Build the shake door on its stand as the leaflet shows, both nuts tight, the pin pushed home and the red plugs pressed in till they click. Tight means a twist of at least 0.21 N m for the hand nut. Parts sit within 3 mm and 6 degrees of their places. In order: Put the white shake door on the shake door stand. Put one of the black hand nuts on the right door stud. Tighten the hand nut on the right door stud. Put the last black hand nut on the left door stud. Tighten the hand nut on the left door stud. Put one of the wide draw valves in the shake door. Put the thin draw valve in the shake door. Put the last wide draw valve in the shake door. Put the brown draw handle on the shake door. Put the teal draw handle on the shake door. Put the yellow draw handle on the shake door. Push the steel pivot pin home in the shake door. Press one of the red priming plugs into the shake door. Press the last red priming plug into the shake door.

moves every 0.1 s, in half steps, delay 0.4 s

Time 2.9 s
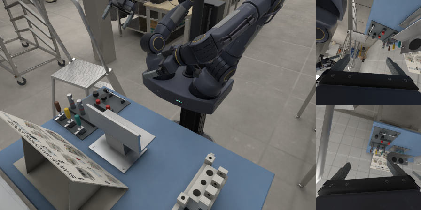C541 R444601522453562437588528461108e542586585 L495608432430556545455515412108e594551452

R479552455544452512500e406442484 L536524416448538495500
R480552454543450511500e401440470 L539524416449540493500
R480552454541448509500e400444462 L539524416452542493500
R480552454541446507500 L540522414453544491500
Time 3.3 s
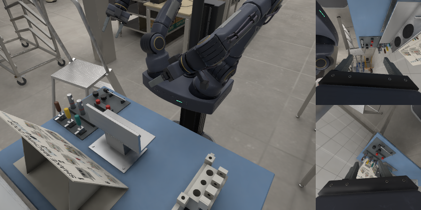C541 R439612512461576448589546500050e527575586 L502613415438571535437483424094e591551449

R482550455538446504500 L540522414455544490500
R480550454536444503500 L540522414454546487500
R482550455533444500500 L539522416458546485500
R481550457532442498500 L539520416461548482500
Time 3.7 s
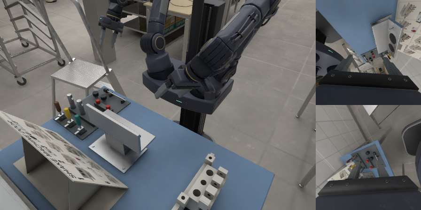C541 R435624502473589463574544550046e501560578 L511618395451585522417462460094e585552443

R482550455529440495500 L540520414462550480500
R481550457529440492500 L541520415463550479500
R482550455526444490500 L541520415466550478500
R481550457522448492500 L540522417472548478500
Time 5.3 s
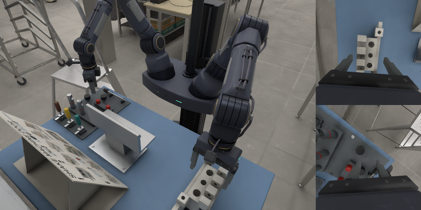C541 R421664470500600500492500600046e452557523 L538644336490599486421500561094e571567416

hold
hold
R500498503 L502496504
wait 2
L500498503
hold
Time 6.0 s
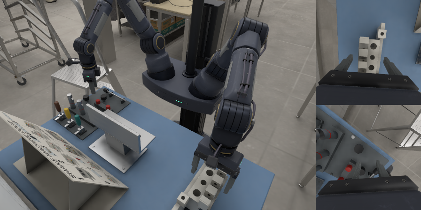C541 R421664470500600500492500600046e453557523 L538645335490598486421500561094e571568415

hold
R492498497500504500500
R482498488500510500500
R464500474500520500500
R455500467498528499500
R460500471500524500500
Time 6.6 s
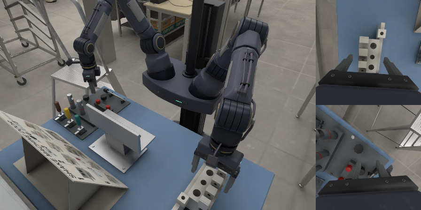C541 R421664470500600500492500600046e453557523 L538644335490598486421500561094e571568415

R472500480499516502500
R487498490499508502500
hold
hold
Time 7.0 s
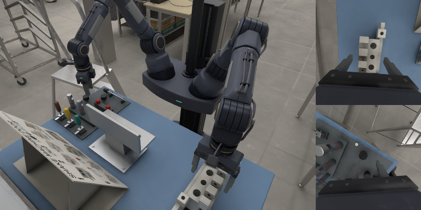C541 R413664465501600500507500600046e449560517 L538644335490598486421500561094e571568415

hold
R502514501 L502518504
R500530503 L504538508
R500538503 L504548508
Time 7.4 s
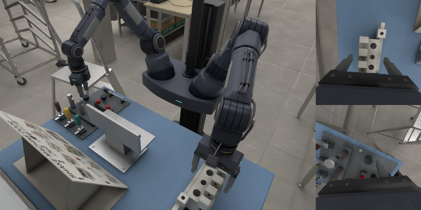C541 R410664463500600500512500599046e448561516 L538644335490598486421500561094e571568415

R500532503 L502542504
R502524501 L502530501
R502514501 L502516501
L502504501
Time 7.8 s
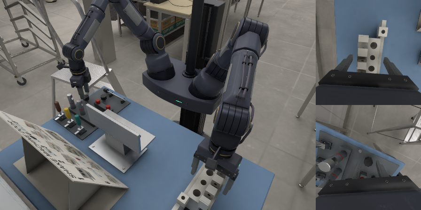C541 R410668463500600500512500599046e447562514 L538650336490599486421500561094e571568414

L500500503
hold
R500500503500498500460 L500498503500498500460
R500500503500498500460 L502498501500498500460
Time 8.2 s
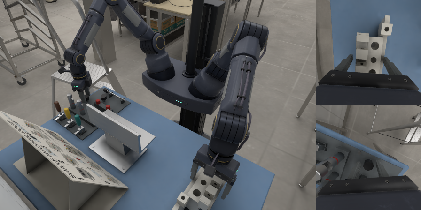C541 R410672462500600500512500599046e446564512 L539655336490598486421500561094e571570413

R502498501500500500460 L502498501500500500460
R502498501500502500460 L500498503500500500460
R502498501500500500471 L500498503500500500460
L500498503500500500490
L500498503499500502490
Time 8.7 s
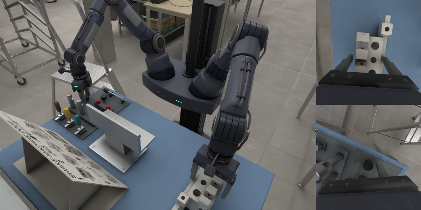C541 R410673463500600500511500599036e445564512 L539655336490599486420500560084e571570413

L500498503499500502490
hold
hold
hold
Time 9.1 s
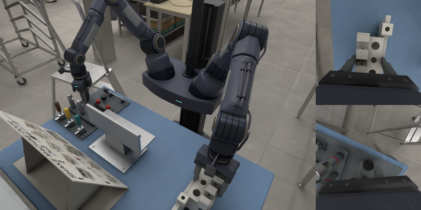C541 R410672463500600500511500599029e445564512 L539655336490598486420500560074e571570413

hold
R500490503 L499490502
R500476503 L500478503
R502458501 L503454505500498500500
R502444501500496500500 L507428511500494503500
R500446503500480500500 L509406520500482503500
R500460503500462500500 L513402528499470502500
R500478503500442500500 L512414540499458502500
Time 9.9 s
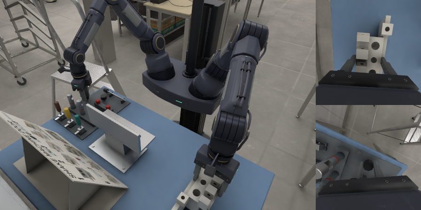C541 R410670463500600500511500599029e447562514 L539654336490599486420501560074e571569414

R499488502500428500500 L511434547500450500500
R499494502500420500500 L511450557502444501500
R500496503500418500500 L509464563500444503500
R500496503500418500500 L505476568500444503500
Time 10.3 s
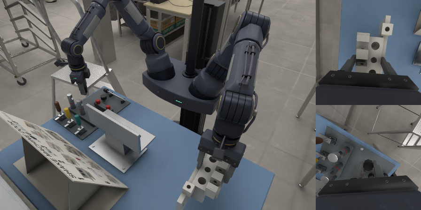C541 R411660463500600500493500600029e449560518 L541637340492598484412501547074e573561423

R500494503500418500500 L497482572499448502500
R500494503500418500500 L482486578500452500500
R502494501498418499500 L465488582500458503500
R502494501500416500500 L450490586500462503500
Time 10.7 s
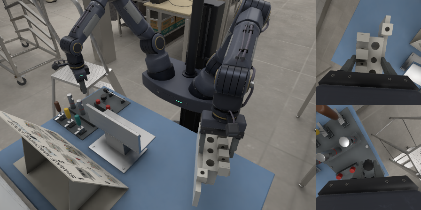C541 R410659463500600500446500584029e447561520 L543629350498598483401501514074e575556431

R500496503500416500500 L439492590500466503500
R502496501500418500500 L434494590502468501500
R500496503500418500500 L435494586502468501500
R502494501500418500500 L436494587499468502500
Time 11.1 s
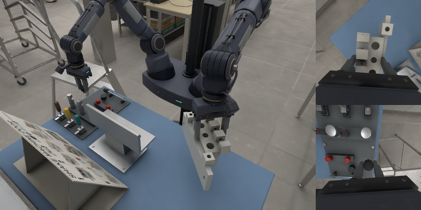C541 R410658463500600500409500541029e446562522 L540628365505598482402501479074e578552440

R500494503500416500500 L435492589499468502500
R500494503498420499500 L435494582499470502500
R502494501497420500500 L433494572500470503500
R502494501499418502500 L424496560500474503500
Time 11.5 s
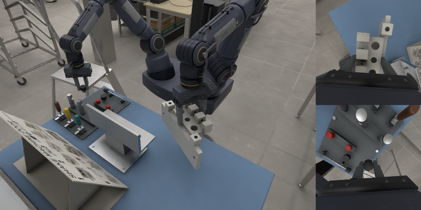C541 R410657463500600500401500483029e444563524 L527628382509598485410501456074e577550444

R502494501500416500500 L418496545499478502500
R502496501500418500500e484512510 L415498527499482502500
R502496501500420500500 L414498516499486502500
R503494502500420500500 L408498514499488502500
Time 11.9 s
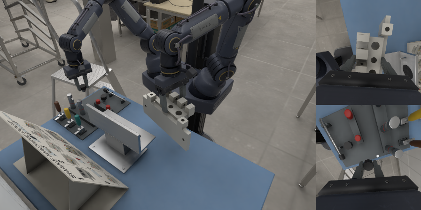C541 R410656463500600500433500426029e442564527 L511628401512598487424501435074e568550447

R503492500500426500500 L409500512499488502500
R502494501499444502500 L414502509498488503500
R502496501499462502500 L425502504496488502500
R504498501500480500500 L445504495497492500500
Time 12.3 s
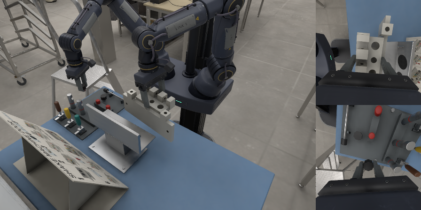C541 R410656463500600500478500402029e440565528 L495628406514598489432501426074e556552446

L467508487
L482506484
L492502488
hold
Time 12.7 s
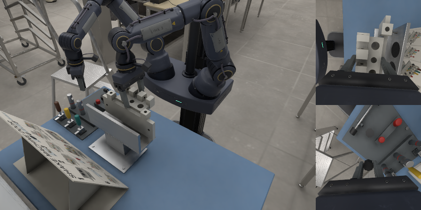C541 R410655463500600500520500402029e439566530 L477630408514598490439500421074e539558445

hold
hold
hold
L503494500498500503500
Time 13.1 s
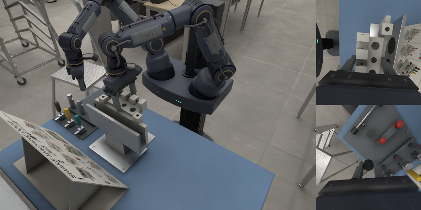C541 R410655463500600500523500403029e438566530 L472632405515598490440501420074e533562444

L506494499
R504496501 L506492499
hold
hold
R503498500
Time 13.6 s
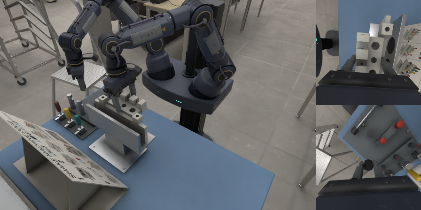C541 R410655463500600500523500403029e438566530 L472633405514599490440500420074e534561444

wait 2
L503494500
L501494498
L501496496
L499494494500500500500
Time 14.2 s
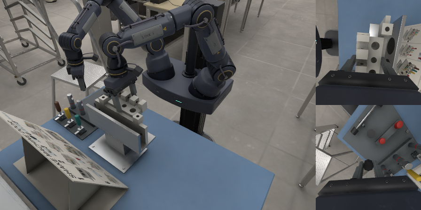C541 R410655463500600500523500403029e439566530 L472633405514599490440500420074e534561444

L498494493
L495494493
L496494492
L496494492
L496494492
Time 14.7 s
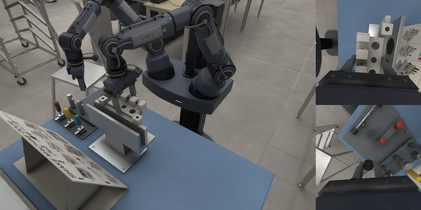C541 R410655463500600500523500403029e439566530 L471633403514599490440501420074e533562443

L496494492
L495494491
L495494491
L496494492
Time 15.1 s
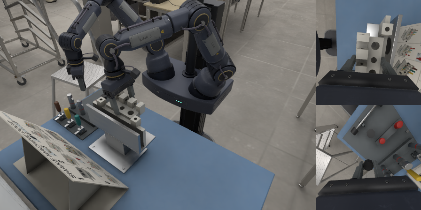C541 R410655463500600500523500403029e439566530 L470633402514598490440501420074e531564442

L496494492
L496494492
L498494493
hold
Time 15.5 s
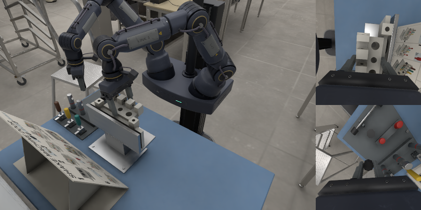C541 R410655463500600500523500403029e439566530 L468633400514598490440501420074e530565441

L501494498
hold
hold
L503500500500500500510
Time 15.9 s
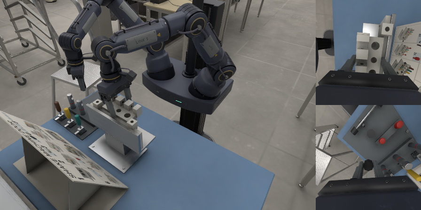C541 R410655463500600500523500403029e439566530 L468633399514598490440501420074e529566440

L503500500500500500506
hold
hold
hold
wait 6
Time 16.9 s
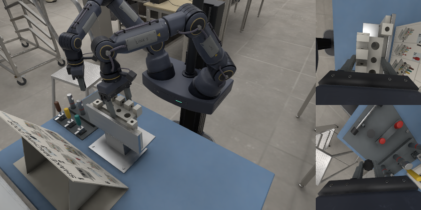C541 R410655463500600500523500403029e438566529 L467633399514598490440501420080e529566440

hold
R507498498498490503500 L504488501
R512498492492478507500 L504476501
R519496482486460514500 L506454499
R525494474481446521500 L512444497500504500500
R531492471479436527500 L535444485497514500500
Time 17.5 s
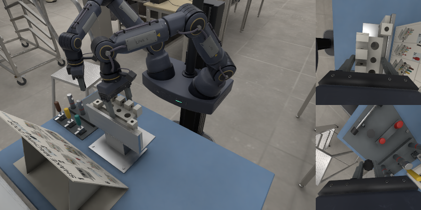C541 R411655462500600500525500403029e439566530 L468633399515598490440501420080e529566440

R532492469481432531500 L559458470496522499500
R533492468483430535500 L583470456494532498500
R533492468485432539500 L599482449494538498500
R530492468488434541500 L606488446494540498500
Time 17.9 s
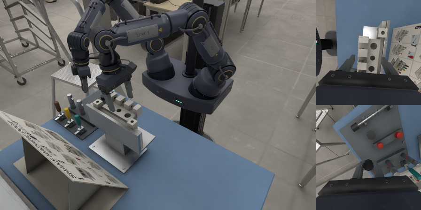C541 R414655458491599488552495415029e441564532 L469624398514598490438501421080e530565441

R533490468491434547500 L607488445492542497500
R533490468494436549500 L606486444492542497500
R534490470496440550500 L605486445492542497500
R532492469497444552500e502498488 L603486447492540497500
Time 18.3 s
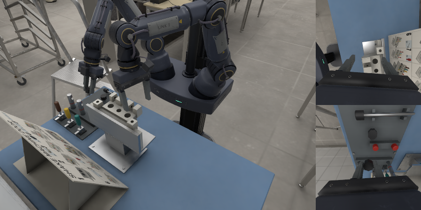C541 R420654452476592469586505450029e446560536 L486619389512598483422498438080e543558440

R532492469500444558500e492504484 L607486445492542497500
R532490469501448560500e483510476 L605486445494542498500
R532486469502450562500 L603488447494542498500
R532488469505452565500 L602488448492540497500
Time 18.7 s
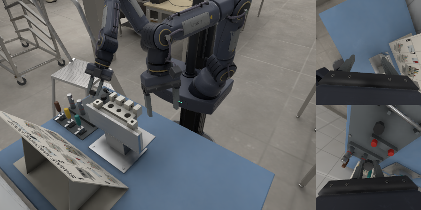C541 R427652444462578450591541495029e450558535 L510616376507596474405498467080e566552441

R534486470507456569500 L593488454492538497500
R532486472508462570500 L569490465494528498500
R532488472508466570500 L546492478497518498500
R534488470511468573500 L523496490
